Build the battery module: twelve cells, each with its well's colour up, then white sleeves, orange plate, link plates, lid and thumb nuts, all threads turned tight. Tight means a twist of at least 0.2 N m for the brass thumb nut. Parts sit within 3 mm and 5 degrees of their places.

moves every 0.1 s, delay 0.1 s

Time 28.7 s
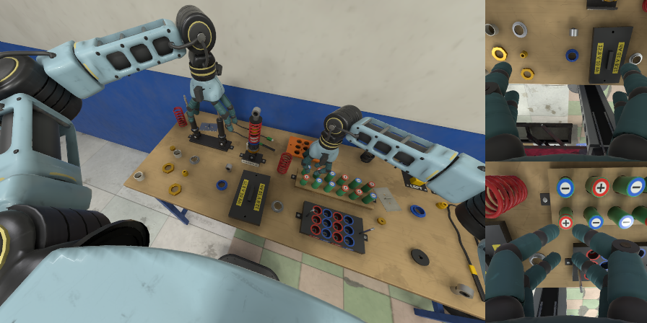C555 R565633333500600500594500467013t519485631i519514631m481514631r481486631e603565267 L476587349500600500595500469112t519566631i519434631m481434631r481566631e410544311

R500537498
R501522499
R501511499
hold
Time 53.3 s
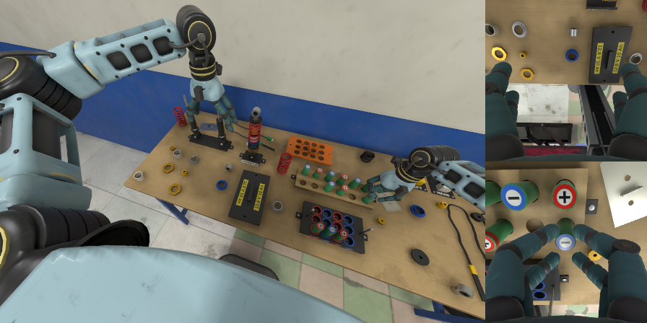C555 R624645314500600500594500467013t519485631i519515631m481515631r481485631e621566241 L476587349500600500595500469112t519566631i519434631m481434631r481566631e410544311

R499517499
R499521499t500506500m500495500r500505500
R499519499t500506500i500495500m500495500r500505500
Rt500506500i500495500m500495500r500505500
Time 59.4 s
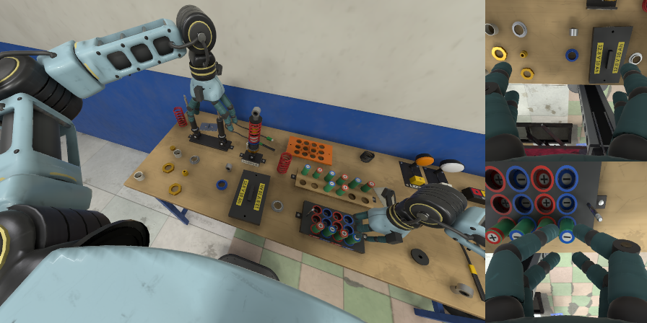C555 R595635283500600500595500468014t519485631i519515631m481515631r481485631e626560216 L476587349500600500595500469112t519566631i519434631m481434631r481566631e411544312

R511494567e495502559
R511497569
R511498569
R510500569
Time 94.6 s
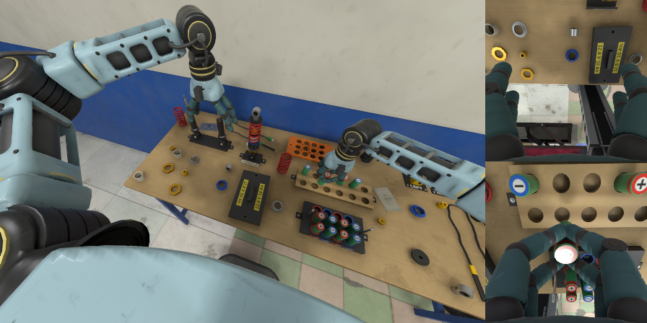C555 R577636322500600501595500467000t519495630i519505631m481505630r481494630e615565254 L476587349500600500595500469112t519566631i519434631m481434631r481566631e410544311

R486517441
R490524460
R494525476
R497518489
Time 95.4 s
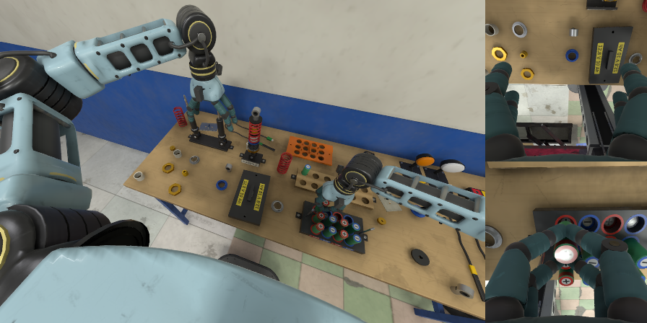C555 R573644303500600500595500467000t519495630i519505631m481505630r481494630e619567246 L476587349500600500595500469112t519566631i519434631m481434631r481566631e410544311

hold
hold
hold
R499499500
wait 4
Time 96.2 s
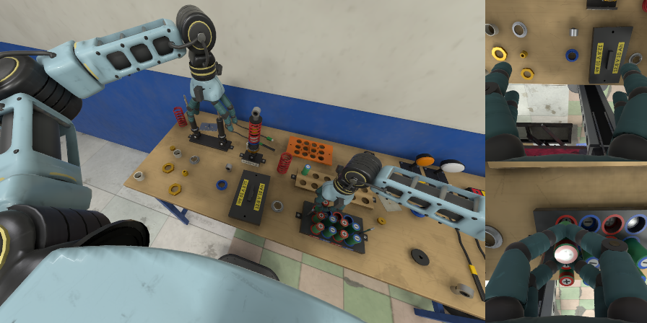C555 R573644304500600500595500467000t519495630i519505631m481505630r481494630e619567246 L476587349500600500595500469112t519566631i519434631m481434631r481566631e410544311

R500500499
R501501498
R501503498
R501505498
R500506499
R500507499
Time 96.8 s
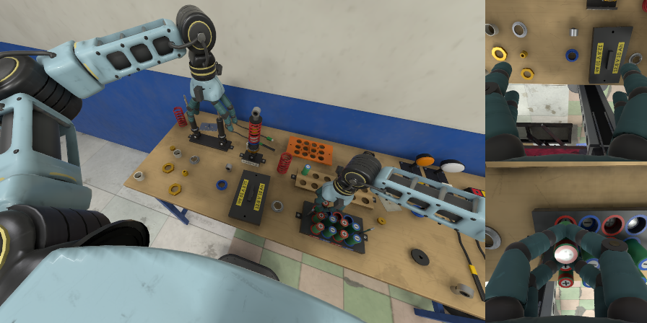C555 R573646303500600500595500467000t519495630i519505631m481505630r481494630e619567246 L476587349500600500595500469112t519566631i519434631m481434631r481566631e410544311

R499507499
R499507498
R499507498
R500507499
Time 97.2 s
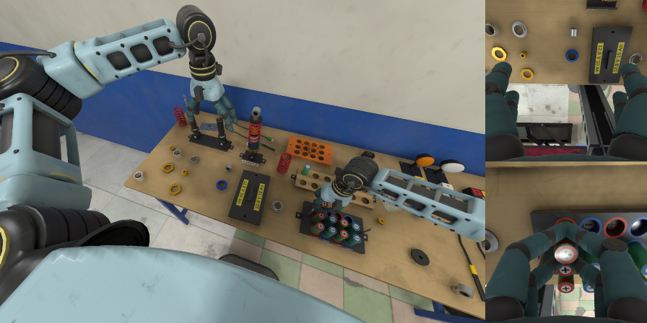C555 R573648303500600500595500467000t519495630i519505631m481505630r481494630e618568246 L476587349500600500595500469112t519566631i519434631m481434631r481566631e410544311

R500507499
R500507499
R500507499
R500507499
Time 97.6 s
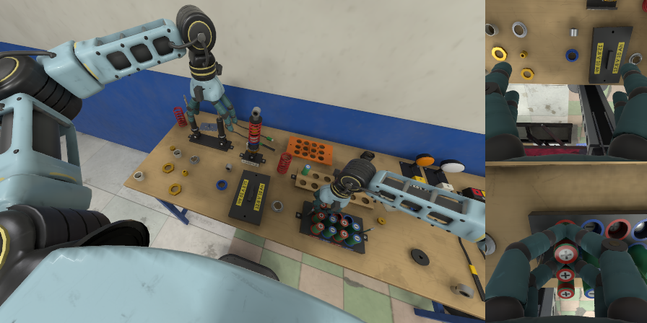C555 R573650303500600500595500467000t519495630i519505631m481505630r481494630e618569247 L476587349500600500595500469112t519566631i519434631m481434631r481566631e410544311

R500505499
hold
hold
hold
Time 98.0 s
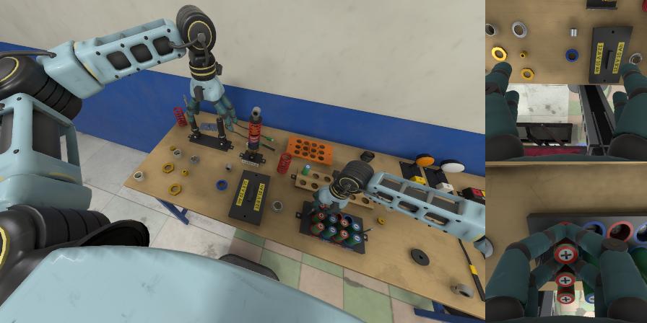C555 R573652303500600500595500467000t519495630i519505631m481505630r481494630e618570247 L476587349500600500595500469112t519566631i519434631m481434631r481566631e410544311

R500501499t500511495i500483491
R500502499t500506497i500489494m500491495r500510495
R500503499t500497500i500500498m500501499r500499499
Rt500491501i500508500m500509501r500492501
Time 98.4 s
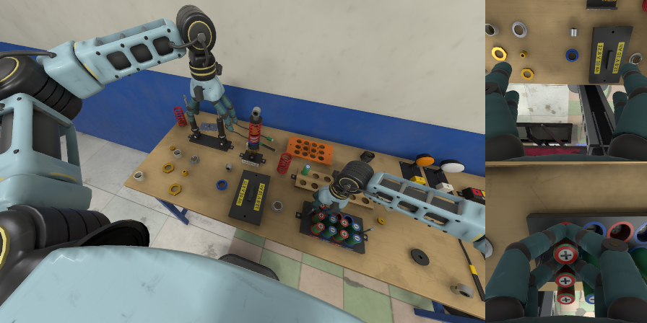C555 R573652303500600500595500467000t519494631i519506631m481506630r481494630e618570247 L476587349500600500595500469112t519566631i519434631m481434631r481566631e410544312

R500499499i500509500m500509501r500492501
R500492499i500509501r500492501
R500478499i500505500r500496500
R499465500i500502500
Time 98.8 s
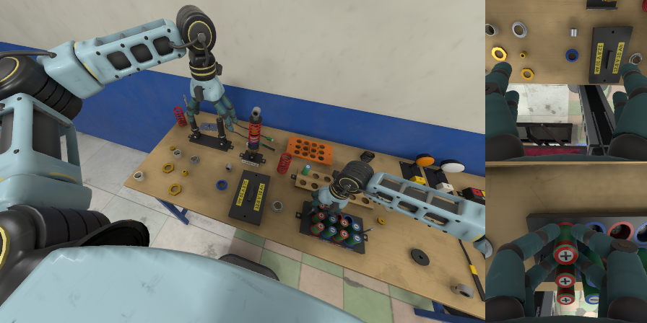C555 R573650303500600500595500467013t519486632i519515631m481514631r481485631e618569246 L476587349500600500595500469112t519566631i519434631m481434631r481566631e410544311

R499453507
R498448518
R497459537
R496475555e478491540
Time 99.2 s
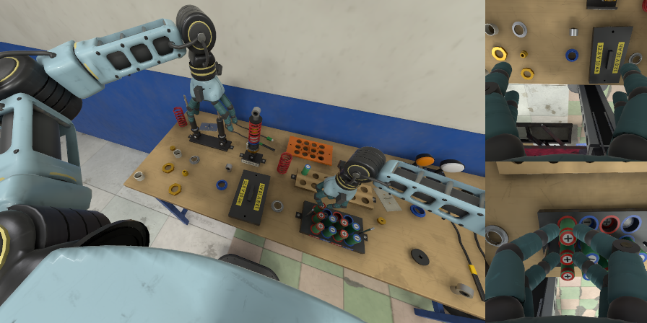C555 R573637308500600500595500467013t519486632i519515631m481515631r481485631e618565248 L476587349500600500595500469112t519566631i519434631m481434631r481566631e410544312

R494488568
R494495575
R494498577
R494502574
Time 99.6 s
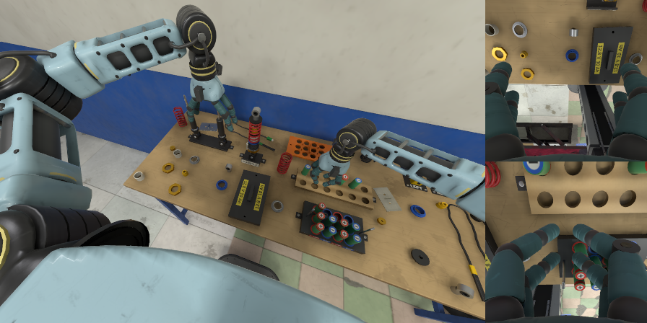C555 R571634329500600499595500467013t519486632i519515631m481515631r481485631e607564263 L476587349500600500595500469112t519566631i519434631m481434631r481566631e410544311

R495514559
R496527541
R498533523
R500530510
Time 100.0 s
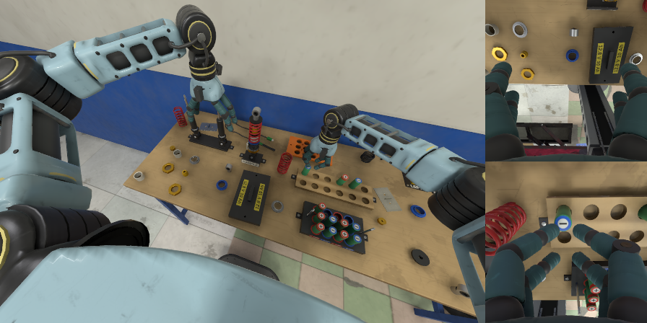C555 R570639345499600499595500467014t519486632i519515631m481515631r481485631e593568274 L476587348500600500595500469112t519566631i519434631m481434631r481566631e411544311

R501521503
hold
hold
hold
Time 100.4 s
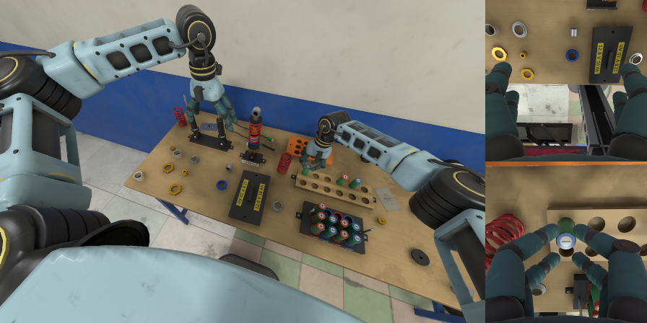C555 R570645346500600500595500467014t519486632i519515631m481515631r481485631e591570275 L476587349500600500595500469112t519566631i519434631m481434631r481566631e410544311

hold
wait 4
R500499497
hold
hold
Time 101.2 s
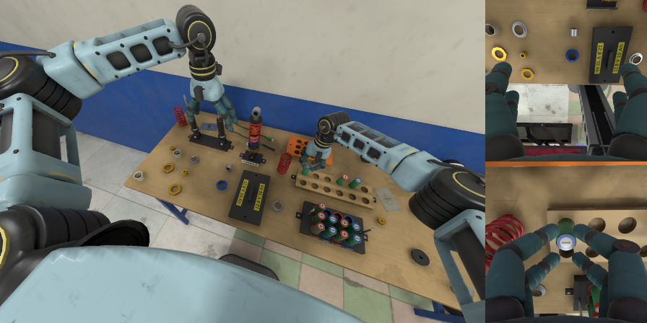C555 R570645346500600500595500467014t519486632i519515631m481515631r481485631e591570275 L476587349500600500595500469112t519566631i519434631m481434631r481566631e410544311

hold
R501500499
hold
hold
R500509499t500506500i500495500m500494500r500504500
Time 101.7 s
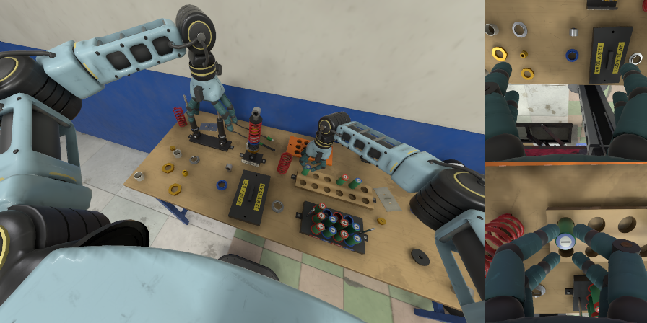C555 R570645346500600500595500467014t519486632i519515631m481515631r481485631e591570275 L476587349500600500595500469112t519566631i519434631m481434631r481566631e410544311

R500518499
R500522498t500506500i500495500r500504500
R500520498t500506499i500495500m500494500r500505500
Ri500495500m500494500
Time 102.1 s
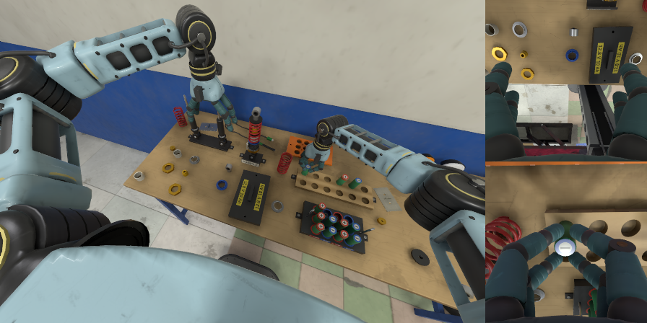C555 R570650346500600500595500467003t519492632i519510631m481510631r481489631e589573275 L476587349500600500595500469112t519566631i519434631m481434631r481566631e410544311

R500502499i500495500r500505500
R500485499r500505500
R500467498t499502499i500496498m500496498r500503499
R501447495t499507497i500490495m500489495r500509496
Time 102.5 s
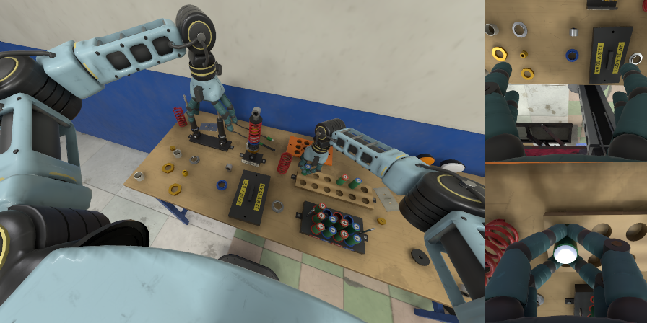C555 R570651346500600500595500467000t519494631i519508632m481507632r481492632e589573275 L476587349500600500595500469112t519566631i519434631m481434631r481566631e410544311

R503435489t500511495i500484492m500483491r500515492
R507437473t500512494i500483491m500482490r500516491
R512447456t500511495m500483491
R516465439r500515492
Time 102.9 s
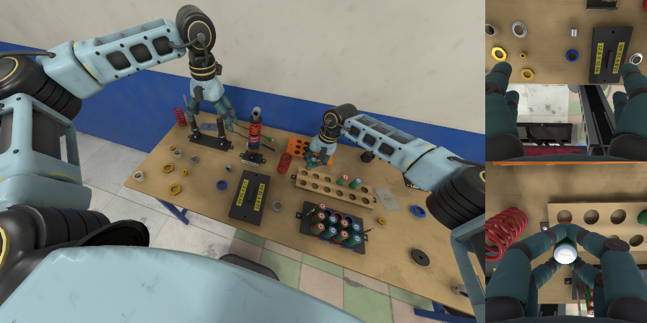C555 R570634344500600501595500467000t519495631i519506631m481505631r481493631e597565272 L476587348500600500595500469112t519566631i519434631m481434631r481566631e410544311

R519480429
R520491423
R520498421
R518509423
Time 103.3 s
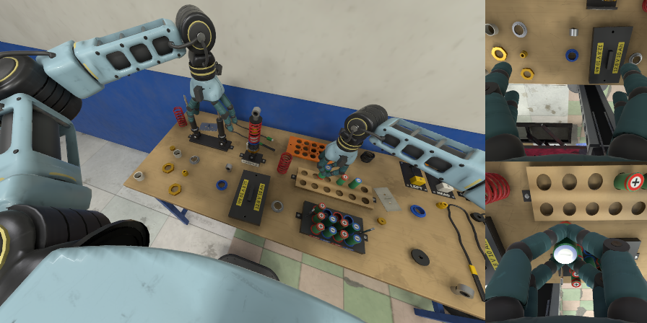C555 R576626322500600501595500467000t519496631i519506631m481504631r481493630e616561253 L476587349500600500595500469112t519566631i519434631m481434631r481566631e410544311

R516522430
R512537447
R508546466e506511480
R504544482
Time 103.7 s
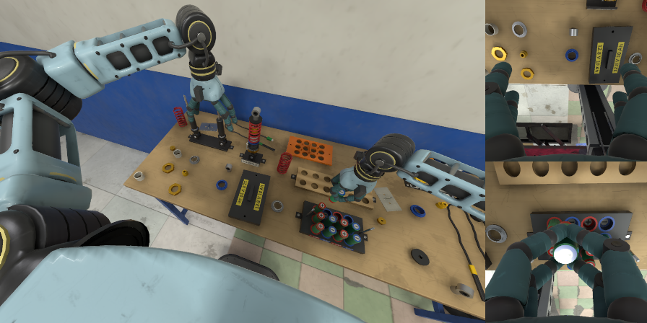C555 R581633303500600501595500467000t519496631i519506631m481504631r481493630e622563239 L476587349500600500595500469112t519566631i519434631m481434631r481566631e410544312

R501536492
R500523496
hold
hold
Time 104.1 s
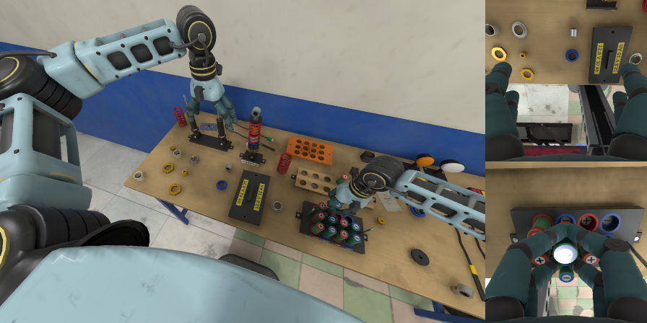C555 R582644300500600500595500467000t519496631i519506631m481504631r481493630e622565239 L476587349500600500595500469112t519566631i519434631m481434631r481566631e410544311

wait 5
R499499500
hold
hold
R499499499
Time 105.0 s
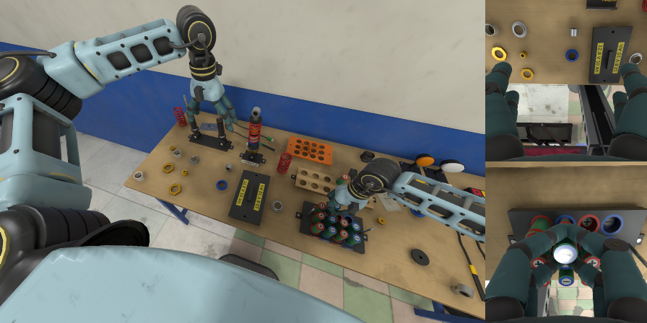C555 R582644300500600500595500467000t519496631i519506631m481504631r481493630e622566239 L476587349500600500595500469112t519566631i519434631m481434631r481566631e410544312

R499499499
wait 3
R500501499
R500502499
R500504499
R499505499
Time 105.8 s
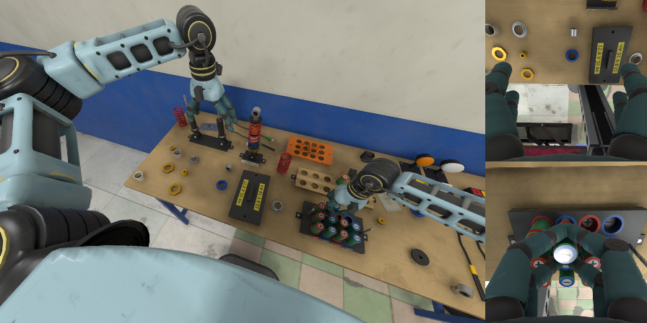C555 R582645300500600500595500467000t519496631i519506631m481504631r481493630e622566239 L476587349500600500595500469112t519566631i519434631m481434631r481566631e410544311

R499507499
R500507499
R500507499
R500507499
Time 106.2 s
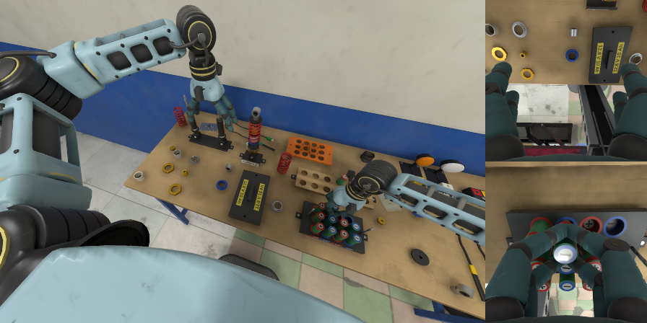C555 R582647300500600500595500467000t519496631i519506631m481504631r481493630e622567240 L476587349500600500595500469112t519566631i519434631m481434631r481566631e410544311

R500507499
R500507499
R500507499
R499507499
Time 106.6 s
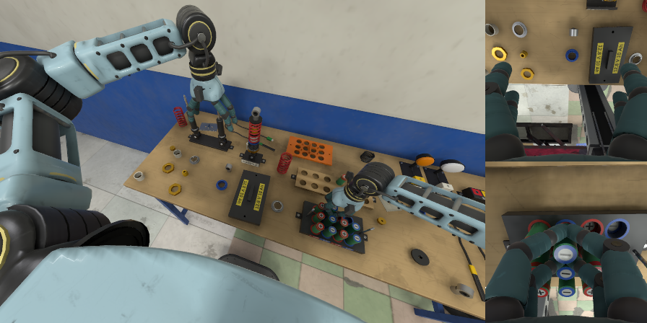C555 R582650300500600500595500467000t519496631i519506631m481504631r481493630e621568240 L476587349500600500595500469112t519566631i519434631m481434631r481566631e410544311

R499507499
R499506499
hold
hold
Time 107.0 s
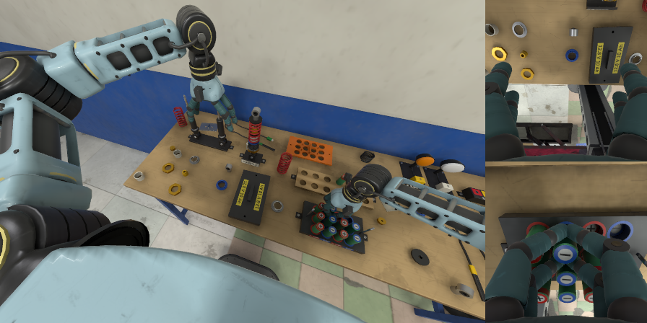C555 R582652300500600500595500467000t519496631i519506631m481504631r481493630e621569241 L476587349500600500595500469112t519566631i519434631m481434631r481566631e410544311

hold
hold
hold
R500501499
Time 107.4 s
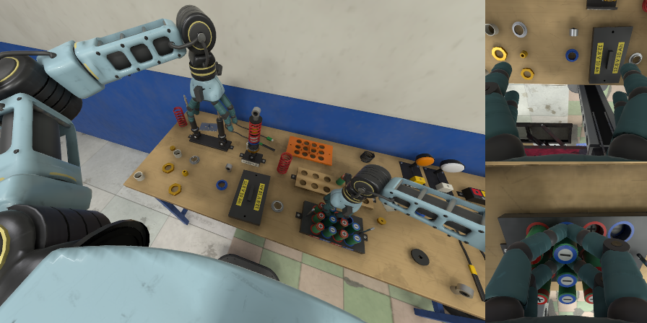C555 R582652300500600500595500467000t519496631i519506631m481504631r481493630e621569241 L476587349500600500595500469112t519566631i519434631m481434631r481566631e410544312

R500502499t499505497i500489494m500490494r500509495
Rt499496499i500500498m500501498r500500499
R500502499t500490500i500508500m500509500r500493500
R500499499t500491501m500510501r500492501
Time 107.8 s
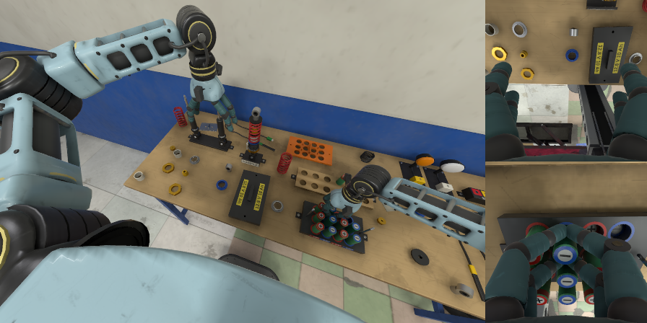C555 R582652300500600500595500467000t519492630i519508630m481507630r481492630e621569241 L476587349500600500595500469112t519566631i519434631m481434631r481566631e410544312

R500492499t500492501i500507501
R500479499t500497501
R500465500t500499500m500502500
R504451505
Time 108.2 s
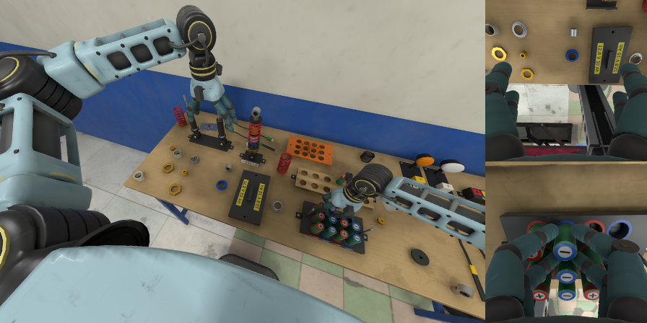C555 R582648300500600500595500467014t519485631i519514631m481514631r481485631e621567240 L476587349500600500595500469112t519566631i519434631m481434631r481566631e410544311

R509443513
R520452528
R530467543
R538483554e488494531
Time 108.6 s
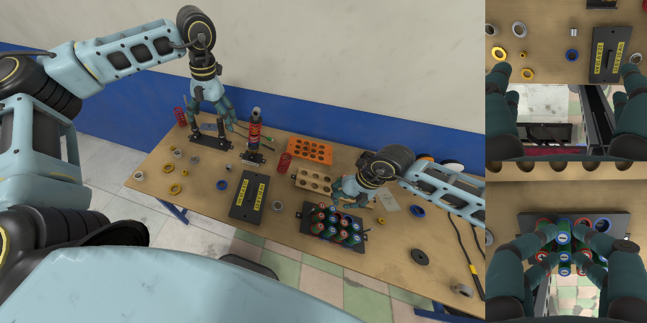C555 R587633307500600500595500467014t519485631i519515631m481515631r481485631e622563241 L476587349500600500595500469112t519566631i519434631m481434631r481566631e410544312

R542493560e483497538
R543500561
R542507559
R533521547
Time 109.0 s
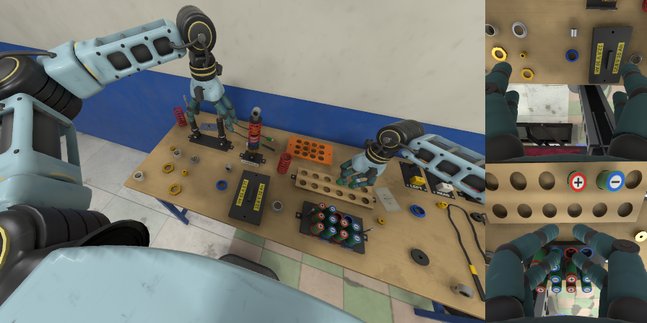C555 R598632323499600499595501467014t519485631i519515631m481515631r481485631e618562249 L476587349500600500595500469112t519566631i519434631m481434631r481566631e410544311

R523534532
R513537517
R507533507
R503522501
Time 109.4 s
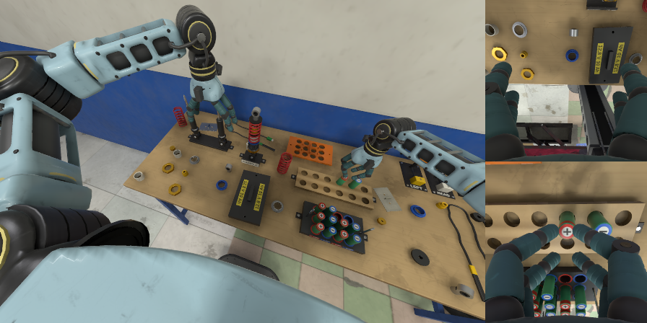C555 R605642334499600499595501467014t519485631i519515631m481515631r481485631e610567260 L476587349500600500595500469112t519566631i519434631m481434631r481566631e410544311

hold
hold
hold
hold
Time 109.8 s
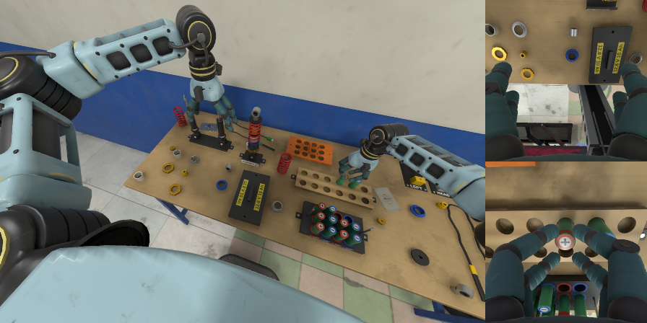C555 R605645334500600500595500467014t519485631i519515631m481515631r481485631e609568260 L476587349500600500595500469112t519566631i519434631m481434631r481566631e410544311

hold
R499509499t500505500i500495500m500495500r500505500
R499518498
R498522498t500505500i500495500m500495500r500505500
R498520499t500505500i500495500m500495500r500505500
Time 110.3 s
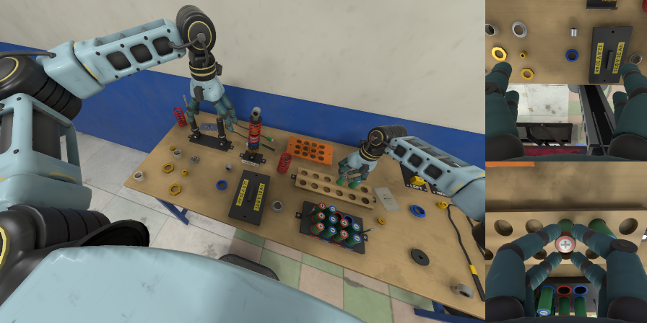C555 R605648334500600500595500467006t519489631i519511631m481511631r481489631e608570261 L476587349500600500595500469112t519566631i519434631m481434631r481566631e410544311

R499512499t500505500i500495500m500495500r500505500
R500502499t500505500i500495500m500495500r500505500
R500485498t500503499i500495498m500495498r500505498
R499469495t500508497i500488495m500488495r500512495
